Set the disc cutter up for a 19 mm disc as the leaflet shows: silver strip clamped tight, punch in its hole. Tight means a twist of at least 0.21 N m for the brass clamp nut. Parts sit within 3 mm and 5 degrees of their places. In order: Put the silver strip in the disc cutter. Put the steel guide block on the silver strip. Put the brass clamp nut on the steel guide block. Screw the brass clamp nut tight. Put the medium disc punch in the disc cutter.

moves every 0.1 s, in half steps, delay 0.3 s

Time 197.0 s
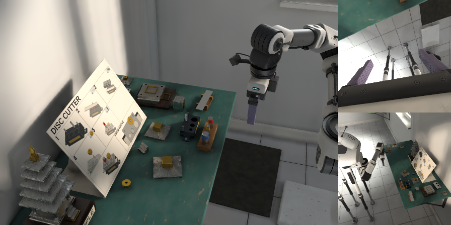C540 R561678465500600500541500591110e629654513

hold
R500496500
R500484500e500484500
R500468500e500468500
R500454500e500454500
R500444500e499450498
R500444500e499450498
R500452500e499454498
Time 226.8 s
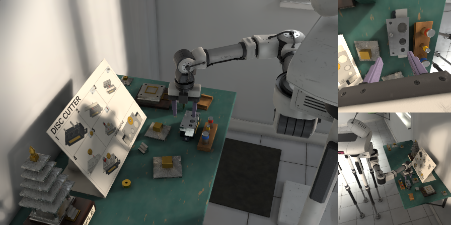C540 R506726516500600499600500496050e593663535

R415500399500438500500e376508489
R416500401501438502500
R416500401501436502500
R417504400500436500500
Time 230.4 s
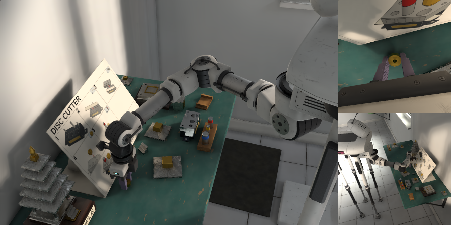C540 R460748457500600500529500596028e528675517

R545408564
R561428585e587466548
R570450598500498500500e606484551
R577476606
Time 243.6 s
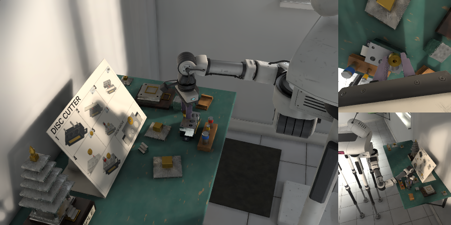C540 R512739532500600499464501593038e602694529

R500500500500410500500
R500500500500382500500
R500500500500374500500e502476506
R500500500500372500500
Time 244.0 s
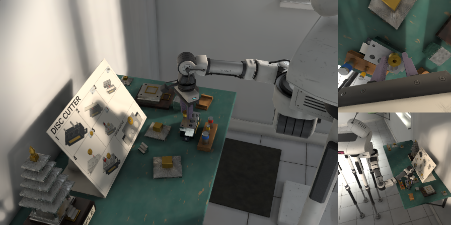C540 R512739531500600499438501578036e602691530

R500500500500370500500
R500500500500370500500
R500500500500370500500e501478504
R500500500500372500500
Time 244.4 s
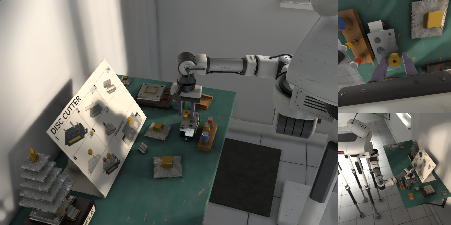C540 R512739531500600499400500502036e602686531

R500500500500372500500
R500498500500370500500e500482503
R500500500500370500500
R500500500500370500500
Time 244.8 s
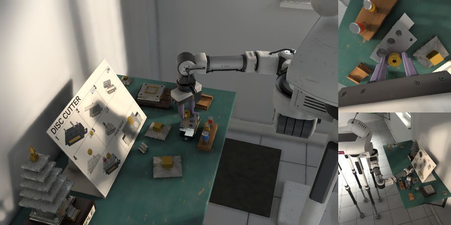C540 R512739532501600499428500431036e603682532

R500500500500370500500
R500500500498370501500e503490500
R501500502500370500500
R500500500500372500500
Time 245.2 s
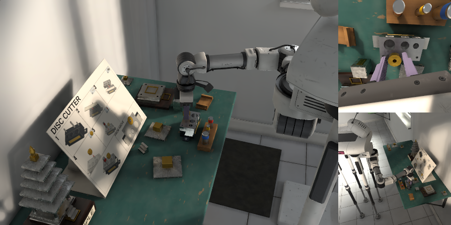C540 R512739531500600499510499400036e603678533

R500500500500372500500
R500500500500370500500e496490501
R500500500500370500500
R500500500500370500500
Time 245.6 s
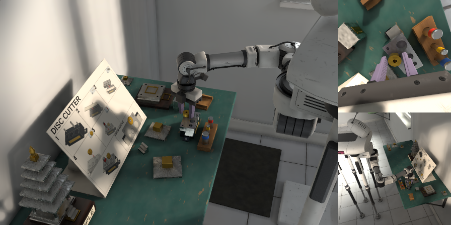C540 R512739531500600499584499445036e603675533

R500498500500370500500
R500500500500370500500e500494500
R500500500500372500500
R500500500500376500500
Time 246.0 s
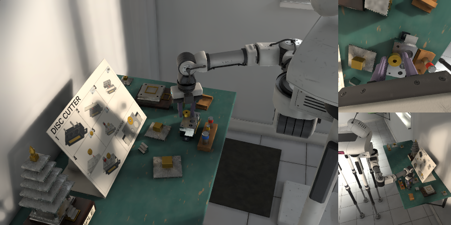C540 R512739531500600499595500532036e603673533

R500500500502388499479
R500500500502428499500
R500500500500470500500
R501500502500494500500
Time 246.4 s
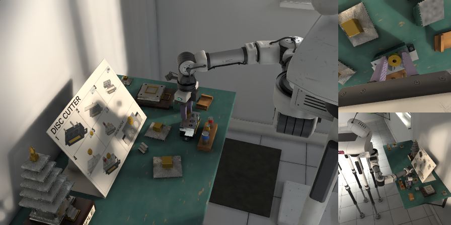C540 R512739531500600499536501593036e603670533

hold
R500500500
hold
hold
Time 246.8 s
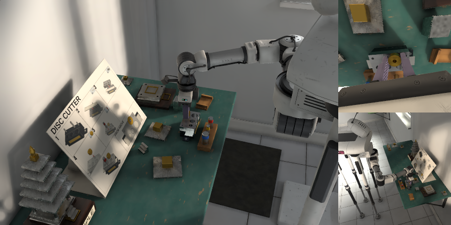C540 R512739531500600499515501599029e602669533

R500500500500546500500e497510500
R500500500500594500500
R500500500500622500500
R500500500500626500500
R500500500500628500500e502516499
R500500500500630500500
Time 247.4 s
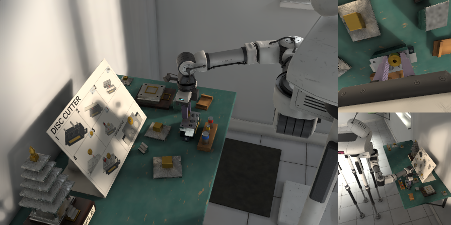C540 R512739531500600499543501590028e602671533

R500500500500630500500
R500500500500630500500
R500500500500630500500
R500500500500630500500e502518499
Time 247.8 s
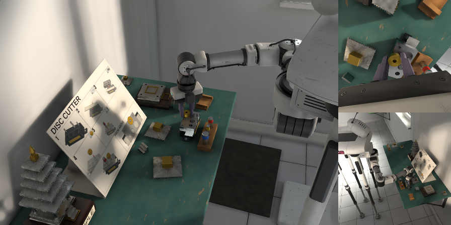C540 R512739531500600499599500513028e603673533

R500500500500630500500
R500500500500630500500
R500500500500630500500
R500500500500630500500e500520497
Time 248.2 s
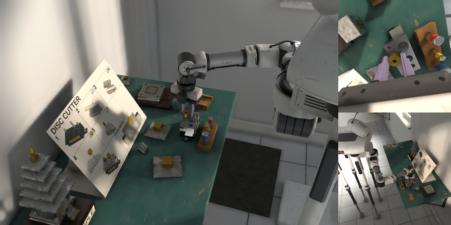C540 R512739531501600499572499430028e603676533

R500500500500630500500
R500500500501628502500
R500500500500628500500
R498500501500630500500e497522497
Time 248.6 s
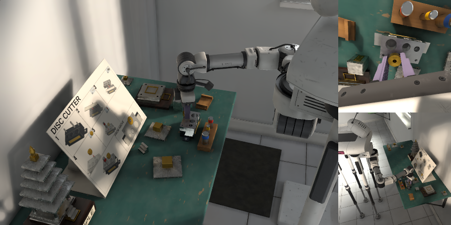C540 R512739531501600499501499400028e603678533

R500500500500630500500
R500500500500630500500
R500500500500630500500e496524495
R500500500500630500500
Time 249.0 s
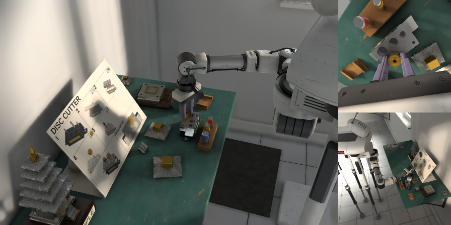C540 R512739531500600499416499446028e603683532

R500500500500630500500
R500500500500628500500e496532493
R500500500500624500500
R500500500500614500510
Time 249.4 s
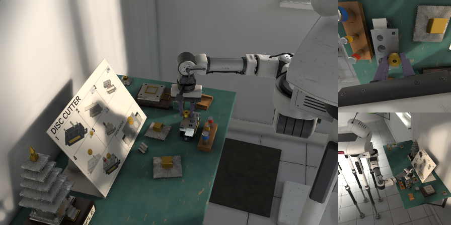C540 R512739531500600499405500532028e603688531

R500500500500574500508
hold
hold
R500500500500492500500
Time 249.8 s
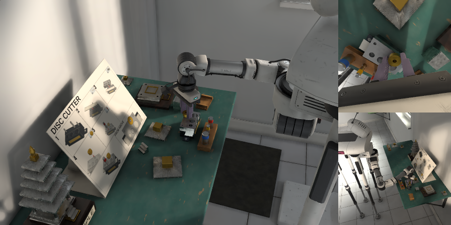C540 R512739531500600499458501591028e602693529

R500500500500454500500
R500500500500412500500
R500500500500382500500
R500500500500374500500
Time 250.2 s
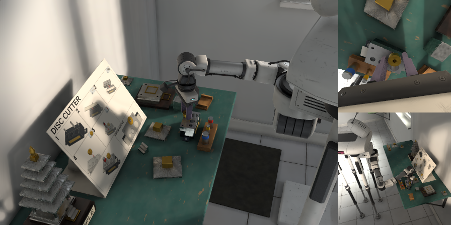C540 R512739532500600499460501592036e602693530

R500500500500370500500e504480505
R500500500500370500500
R500500500500370500500
R500500500500372500500
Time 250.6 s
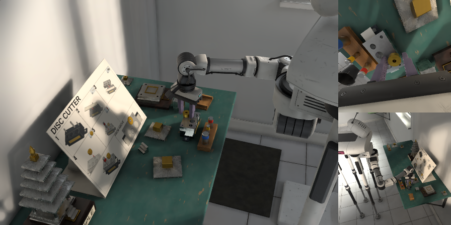C540 R512739531500600499406501535036e602687531

R500500500500372500500
R500500500500370500500e500482503
R500498500500370500500
R500500500500370500500
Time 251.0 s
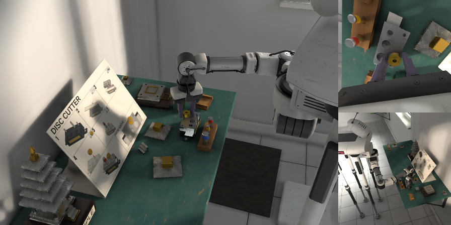C540 R512739531500600499414500449036e603682532

R500500500500370500500
R500500500500370500500e501486502
R500500500500370500500
R500500500500372500500
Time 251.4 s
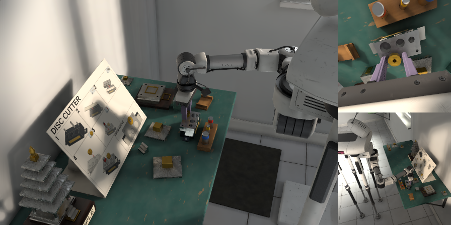C540 R512739532500600499487499401036e603678533

R500500500500372500500e498486501
R500500500499370498500
R500500500500370500500
R498498501500370500500e498488501
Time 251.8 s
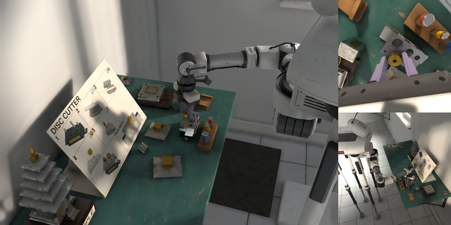C540 R512739531500600499561499421036e603676533

R500500500500370500500
R500500500499370498500
R500500500500372500500
R500500500500372500500e500496500
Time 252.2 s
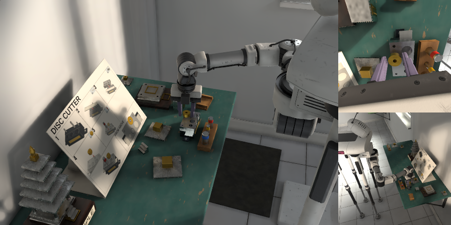C540 R512739531500600499600500498036e603673533

R501500502500376500500
R500500500500386500479
R500500500500426500500
hold
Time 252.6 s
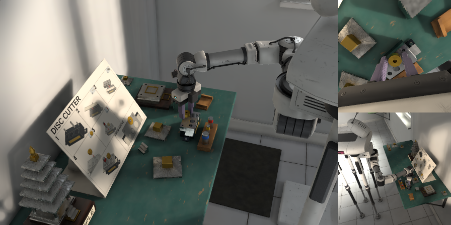C540 R512739531500600499555501584036e602671533

hold
hold
hold
hold
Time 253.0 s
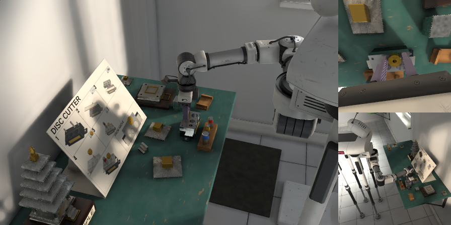C540 R512739531500600499515501599029e602670533

hold
R500500500500546500500
R500500500500592500500
R500500500500622500500e504512499
R500500500500626500500
R500500500500628500500
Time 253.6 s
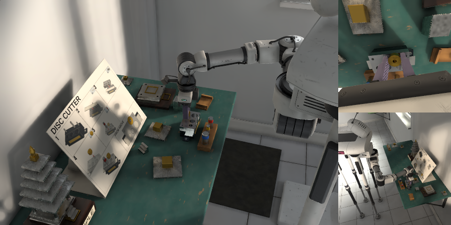C540 R512739531500600499525501597028e602670533

R500500500500630500500
R500500500500630500500e504516499
R500500500500630500500
R500500500500630500500
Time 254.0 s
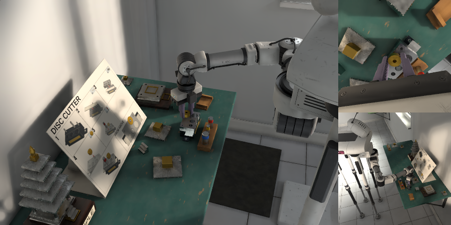C540 R512739531500600499594500535028e602672533

R500500500500630500500
R500500500500630500500e499516498
R500500500500630500500
R500500500500630500500
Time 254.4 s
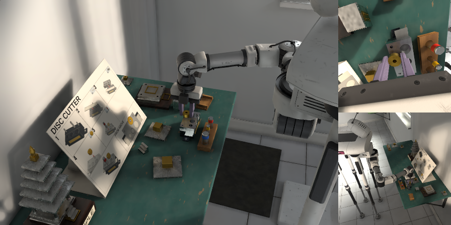C540 R512739531500600499585499448028e603675533

R500500500500628500500e500520497
R500500500500628500500
R500500500500630500500
R498500501500630500500
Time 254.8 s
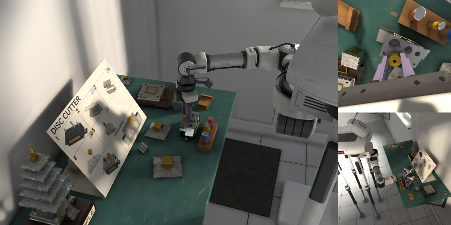C540 R512739531500600499512499401028e603678533

R498500501500630500500e497524497
R498500501500630500500
R500500500500630500500
R500500500500630500500
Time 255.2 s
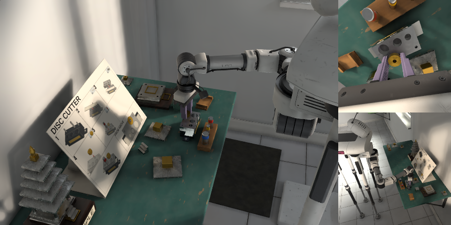C540 R512739531500600499439499421028e603681532

R500500500500630500500e498528494
R500500500502630499500
R500500500502628499500
R500500500500624500500
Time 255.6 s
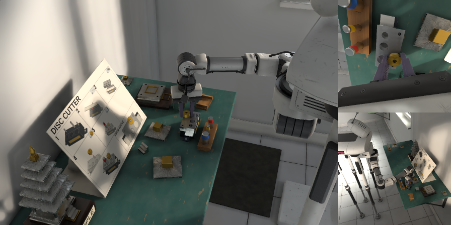C540 R512739531500600499401500510028e603687531

R500500500500612500510e496530493
R500500500500574500508
hold
hold
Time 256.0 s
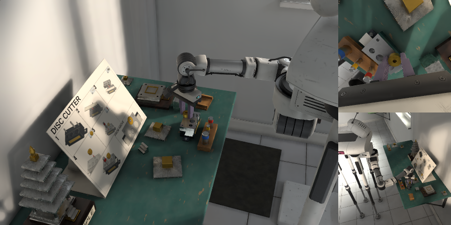C540 R512739531500600499436501577028e602691530

hold
hold
hold
hold
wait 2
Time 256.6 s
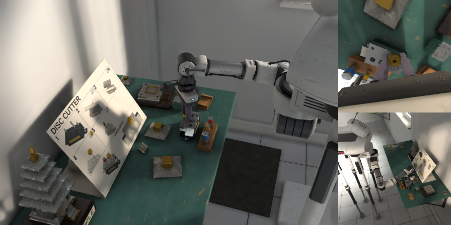C540 R512739531500600499464501593028e602693530

R500500500500496500500
R500500500500474500500
R500500500500444500500
R500500500500410500500
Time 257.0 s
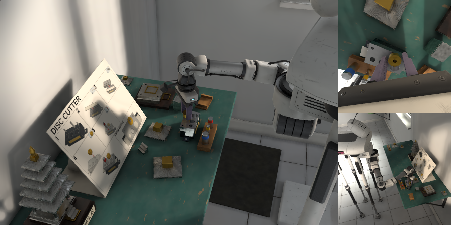C540 R512739531500600499463501593036e602693530

R500500500500386500500
R500500500500374500500
R500500500500370500500
R500500500500370500500e503482503
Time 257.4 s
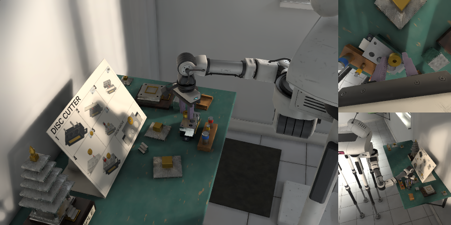C540 R512740531500600499434501575036e602691530

R500500500500370500500
R500500500500370500500
R500498500500370500500
R500498500500372500500
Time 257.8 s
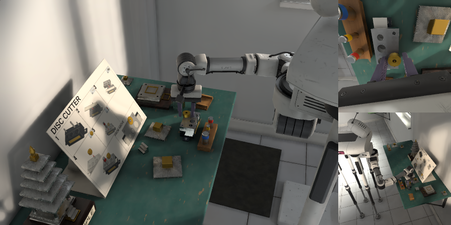C540 R512739532500600499400500496036e602685531

R500500500500372500500e500482503
R500500500500370500500
R500500500500374500500
R500500500500398500500e498488501
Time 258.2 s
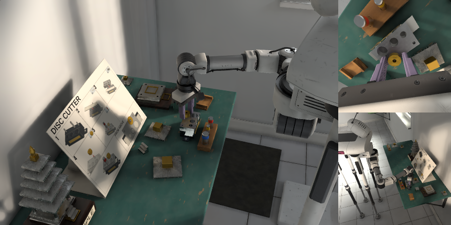C540 R512739531500600499450500413036e603679532

R500500500499428498479
R500500500499462498500
R500500500500486500500
R500500500
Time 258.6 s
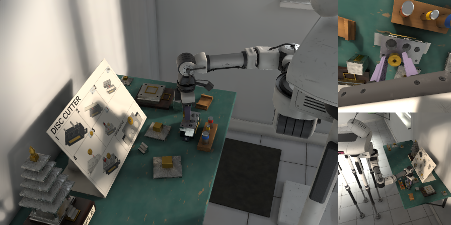C540 R512739531500600499526499403036e603677533

hold
hold
R500500500500506500500
R500500500500538500500
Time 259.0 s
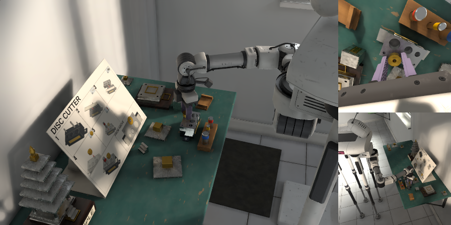C540 R512739531500600499536499407029e603676533

R500500500500576500500
R500500500500606500500e500522497
R500500500500620500500
R500500500500628500500
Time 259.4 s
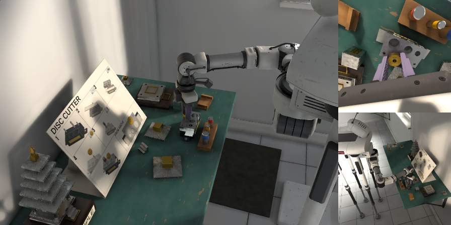C540 R512739531500600499528499404028e603677533

R500500500500630500500
R500500500500630500500
R500500500501628502500e502522496
R500500500501616502500
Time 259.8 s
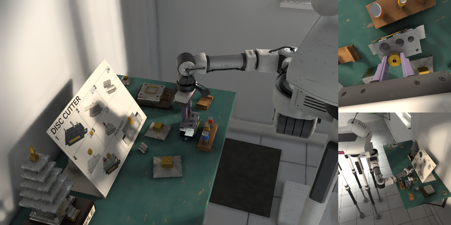C540 R512739531501600499441500419028e603681532

R500500500500602500500
R500500500500588500500
R500500500500580500500e499522496
R500500500500564500500
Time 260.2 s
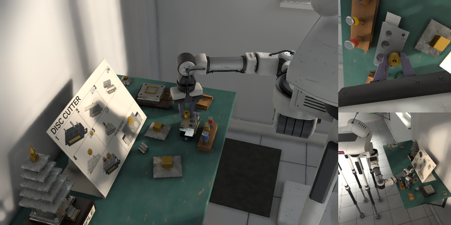C540 R512739532500600499401500490028e603685531

R500500500500550500500
R500500500500538500500
R500500500500532500500
R500500500500520500500
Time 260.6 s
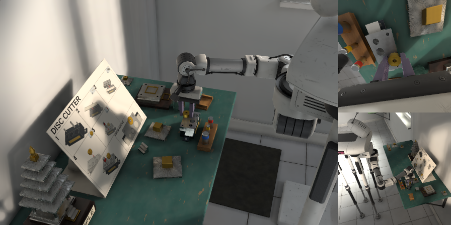C540 R512740532501600499407501536028e602688531

hold
hold
R500500500500502500510
hold
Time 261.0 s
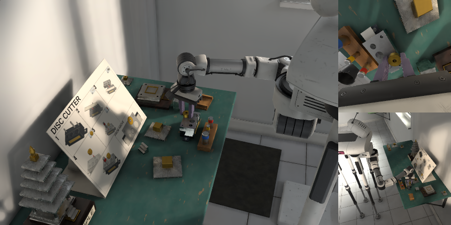C540 R512740532501600499416501555028e602689531

hold
hold
hold
hold
hold
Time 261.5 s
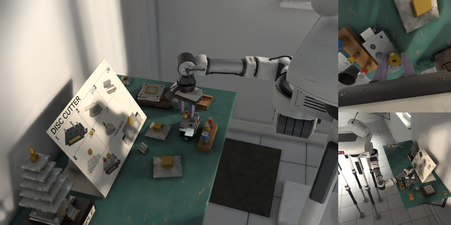C540 R512739532501600499417501555038e602689531

hold
R500482500
R502462499500500500497
R513442494501500502500e517448507
R529436488e532436504
R555444481
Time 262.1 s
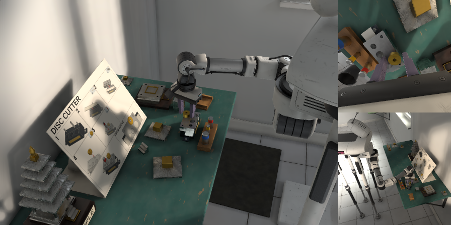C540 R512737532501600499417501556038e602689531

R574464472
R583496470500498500500
R580524470
R558540478
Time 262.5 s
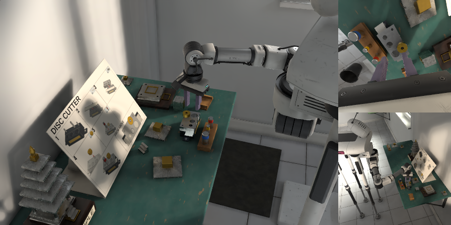C540 R520726529500600500417500556035e608679531

R532540488
R513526497
hold
hold
